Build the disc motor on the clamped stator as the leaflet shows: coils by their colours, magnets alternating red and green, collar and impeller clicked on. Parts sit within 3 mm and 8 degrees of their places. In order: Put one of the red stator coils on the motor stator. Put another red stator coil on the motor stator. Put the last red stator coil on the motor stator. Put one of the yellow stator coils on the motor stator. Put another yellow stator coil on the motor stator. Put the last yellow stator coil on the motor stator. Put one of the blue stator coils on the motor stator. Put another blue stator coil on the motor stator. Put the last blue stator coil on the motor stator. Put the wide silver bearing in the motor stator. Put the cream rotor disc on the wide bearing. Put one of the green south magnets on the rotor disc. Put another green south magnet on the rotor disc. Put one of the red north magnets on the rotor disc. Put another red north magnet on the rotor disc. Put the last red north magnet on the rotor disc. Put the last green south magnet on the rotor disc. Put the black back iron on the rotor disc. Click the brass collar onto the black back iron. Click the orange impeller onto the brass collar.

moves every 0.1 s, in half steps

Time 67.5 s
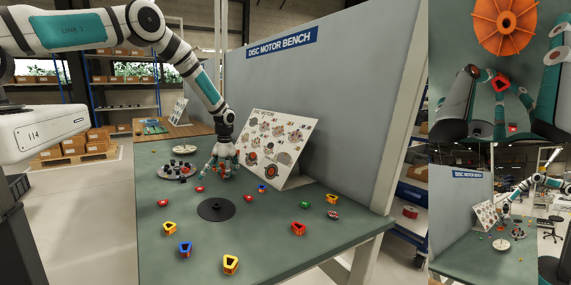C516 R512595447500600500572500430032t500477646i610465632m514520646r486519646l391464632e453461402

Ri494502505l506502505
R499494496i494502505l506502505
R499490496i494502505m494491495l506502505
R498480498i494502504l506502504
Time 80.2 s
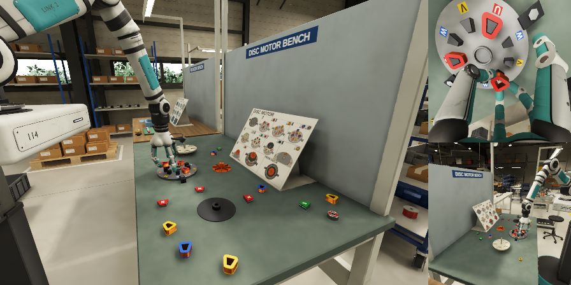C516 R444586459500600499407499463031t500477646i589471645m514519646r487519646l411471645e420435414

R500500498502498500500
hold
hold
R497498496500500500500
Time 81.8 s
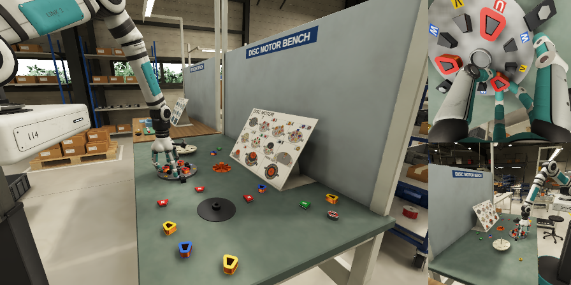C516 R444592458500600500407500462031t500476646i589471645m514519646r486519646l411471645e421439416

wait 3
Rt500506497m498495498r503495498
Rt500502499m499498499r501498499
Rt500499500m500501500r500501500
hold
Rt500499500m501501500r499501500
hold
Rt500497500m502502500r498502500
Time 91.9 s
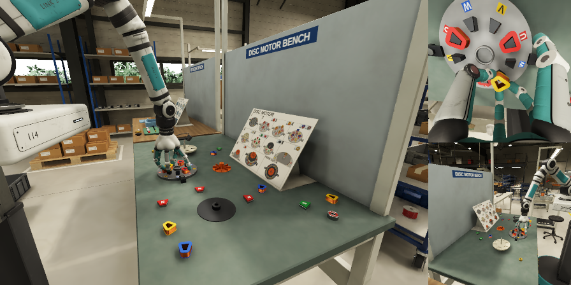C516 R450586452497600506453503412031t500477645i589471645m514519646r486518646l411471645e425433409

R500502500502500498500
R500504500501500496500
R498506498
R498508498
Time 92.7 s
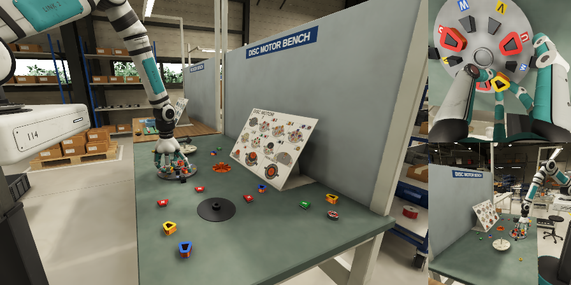C516 R450590452499600506454505412031t500477645i589471645m514519646r486518646l411471645e426436411

R500508498
R500506498
R500508498
R500506498
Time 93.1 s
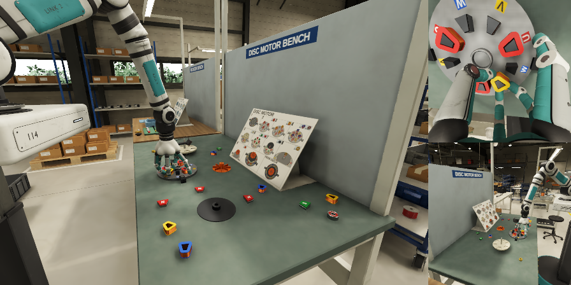C516 R450592452499600506454505412031t500477645i589471645m514519646r486518646l411471645e427437411

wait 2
Rt500508496m497492496r504493496
Rt500503499m499497499r502497499
R498496498t500499500m500501500r500501500
hold
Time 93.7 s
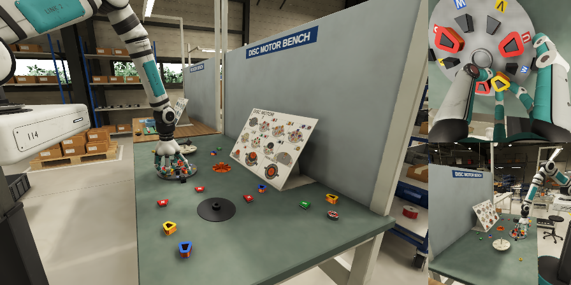C516 R450592452499600506453505412034t500475646i589471645m515520646r486520646l411471645e427437412

R500498498m500501500r499501500
Rt500499500m501500500
Rt500497500m502502500r498502500
R498496498t500493500i507498497m505505500r495506500l493498496
R498484498i513496493m504505500r496506500l487496492
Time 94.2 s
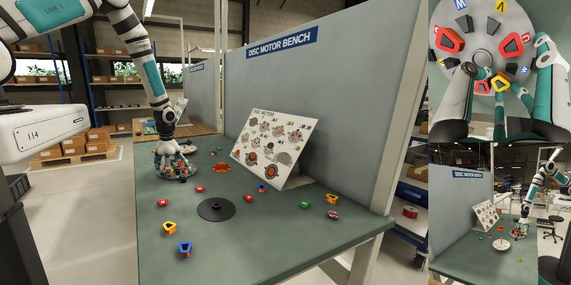C516 R450592452499600506453505412043t500471645i592470644m517524646r482523646l408470644e427437412

R497472496t500495501i513496492l487496492
R499468494500494500500t500497501i513496491l487496491
R501472486500486500500i511496492l490496492
R509474462500474500500i508497494l492497493
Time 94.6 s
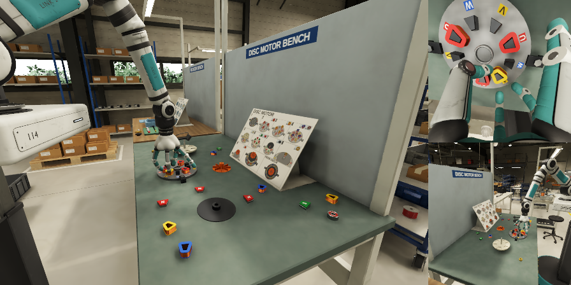C516 R451586450498600506460505408050t500467647i608465633m519526646r481527646l393465634e425433408

R519476434500462500500i506498495l494498495
R526478406500454500500
R529480387498452502500
R529486379498450502500l499499499
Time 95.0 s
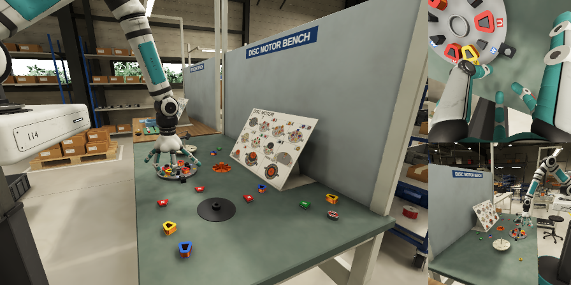C516 R457581429495600505494505400050t500467647i612464630m519526646r481527646l388464630e430426398

R529492379500450500500
R527498379500448498500
R525504378498446498500
R525510376498448500500
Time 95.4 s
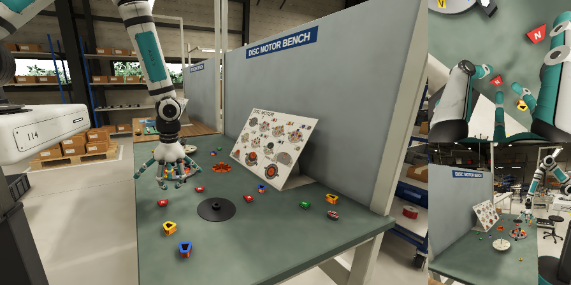C516 R463582402494600503533505406050t500467647i612464630m519526646r481527646l388463629e436423384

R522516374498448500500
R519520377498450498500
R516520383498454498500
R513518402496460501500
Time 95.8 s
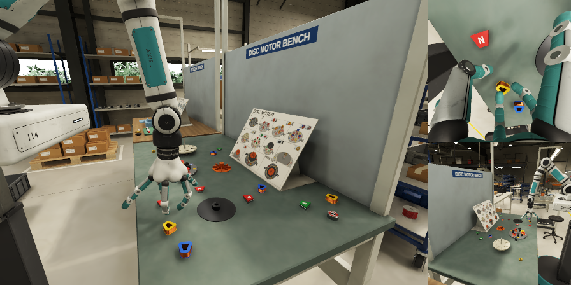C516 R467586376494600501564505423050t500467647i612464630m519526646r481527646l388463629e445424370

R509518423496466501500
R505518450498474498500
R503514471500482498500
R500506488
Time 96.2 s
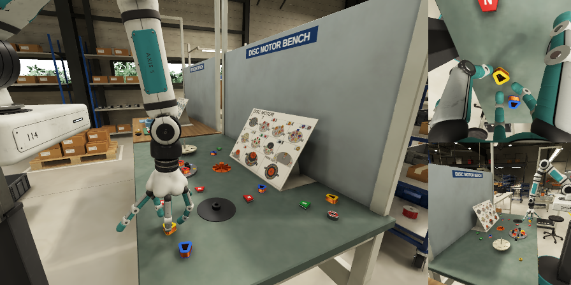C516 R468589367494600499576504435050t500467647i612464630m519526646r481527646l388463629e449427363

hold
hold
hold
R501520496498498500500t500502500m499499500r501499500
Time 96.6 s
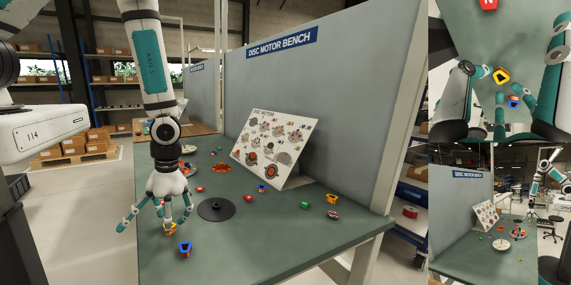C516 R468590367494600498576503435050t500467647i612464630m519526646r481527646l388463629e450427363

R501536496t500505500m497496500r503496500
R502528498t500508500m495494500r505493500
R500510498t500505500r506492500
Rt500505500m497496500r503496500
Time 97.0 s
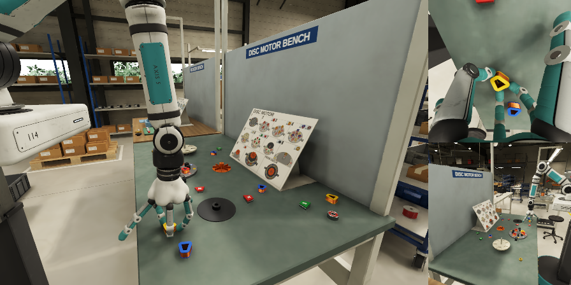C516 R469595366494600498577503436035t500474647i612464630m515521646r485520647l388463629e454432364

Rt500504500m497496500r502497500
Rt500504499m499498499r502498499l500501501
Rt500508496i495501504m496494497r504494497l503502503
Rt500513493i494502505m494491494r507491494l506502505
Rt500512494i494502505l506502505
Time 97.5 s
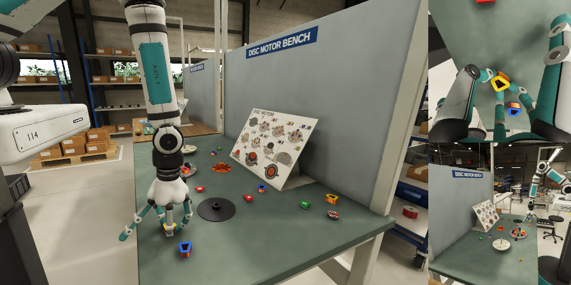C516 R469595366494600498577503436031t500477646i609465633m514520646r487519646l390465632e454432364

R498496498t500512494i494502505m493490495r507490494l506502505
R498492498i494502505m493491495r506490495l506502505
R500482498i494502504l506502504
R498470500i494502504l506502504
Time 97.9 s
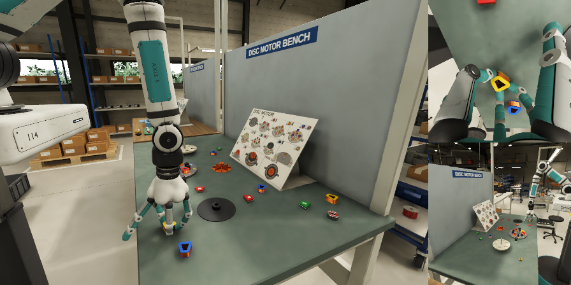C516 R469593366494600498577503436031t500477646i602467638m513519646r487519646l397467638e452431364

R493456507500496500500i493502504l506502504
R487444521500490500500i493502504l507502504
R474438549500482500500i493502504l507502504
R461436578500474500500i494502503l506502504
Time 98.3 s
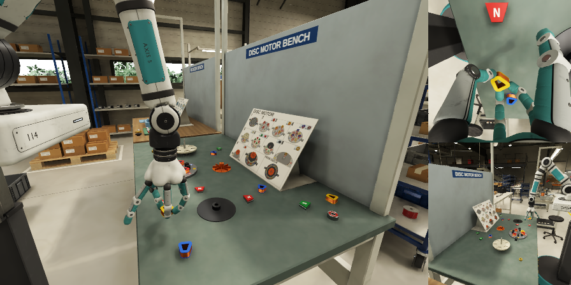C516 R466582372494600497581503442031t500477646i594469643m513520646r487519646l405469642e443421367

R452442596500468500500l506502503
R447448603502464502500
R445452603502462502500i498501501l501500500
R448454595500464502500l501500500
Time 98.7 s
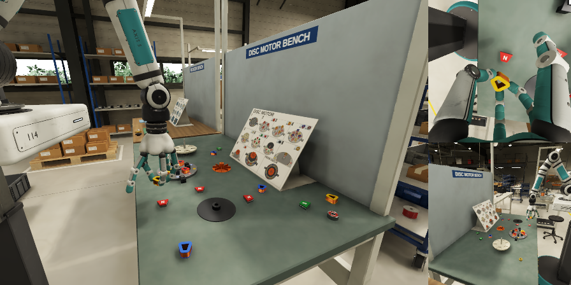C516 R455570395496600495594503465031t500477646i590471645m513520646r487519646l411471645e426413377

R455460579500470502500
R465466563502476502500
R475478543502484502500
R486486525502490502500
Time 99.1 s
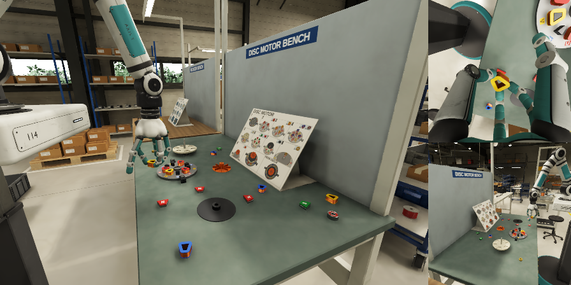C516 R447563409496600495599503483031t500477646i589471645m513520646r487519646l412471645e417410381

R494494509
R498498502500498500500
hold
hold
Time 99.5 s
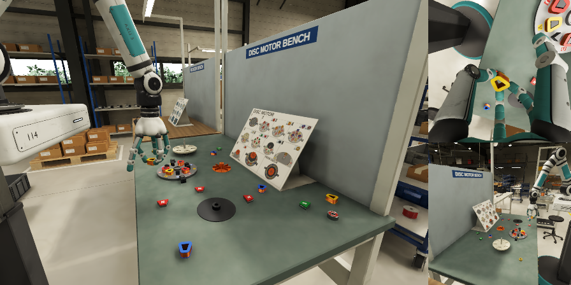C516 R447563411496600494599503486031t500477646i589471645m513520646r487519646l412471645e416410381

R497498496502500500500
B506505500
B516513500
B526521500
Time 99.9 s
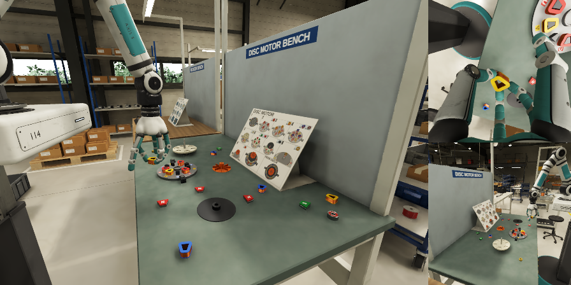C516 R448562413497600496599503486031t500477646i589471645m513520646r487519646l412471645e418409384

B535528500
B542534500
B546537500
B546537499
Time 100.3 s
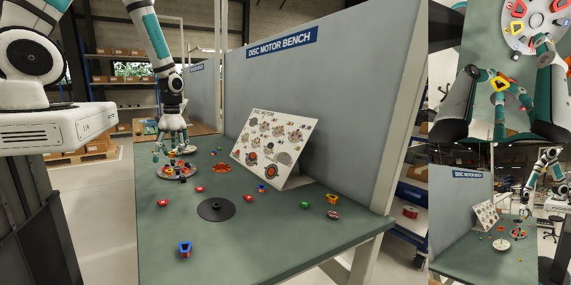C516 R463563431496600495599503486031t500477646i589471645m513520646r487519646l412471645e433410401

B544535499
B539531500
B532526500
B522518500
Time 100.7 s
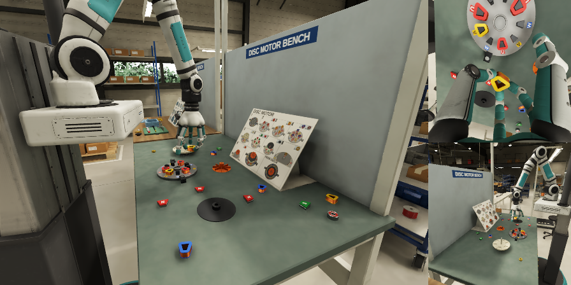C516 R478563448496600495599503485031t500477646i589471645m513520646r487519646l412471645e447409417

B511509500
hold
R497496494
hold
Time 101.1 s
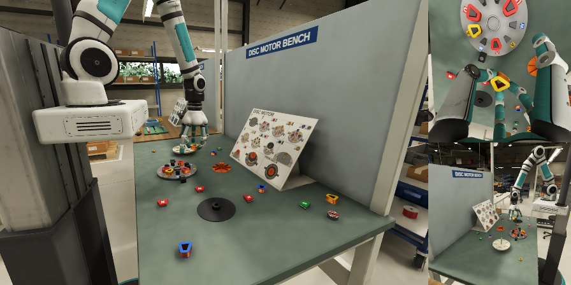C516 R480562450496600495599503486031t500477646i589471645m513520646r487519646l412471645e449409420

hold
hold
hold
hold
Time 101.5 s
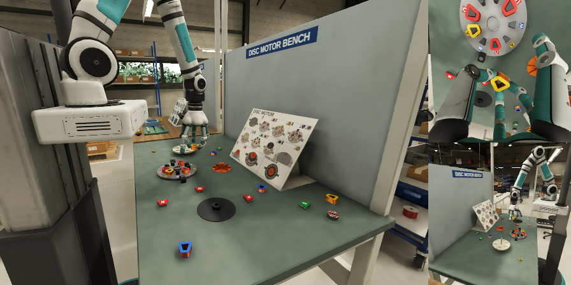C516 R480563450496600495599503486031t500477646i589471645m513520646r487519646l412471645e449409420

hold
R500504498
R500516498e500518502
R498532498e498534500
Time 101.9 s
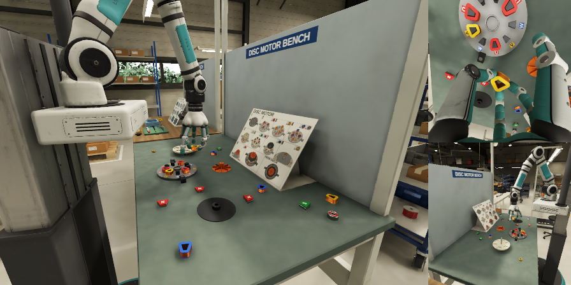C516 R481565450496600495599503485031t500477646i589471645m513520646r487519646l412471645e450411421

R497544496e500544502
R500548498e505546507
R500544498e505544505
R500538498e500540500
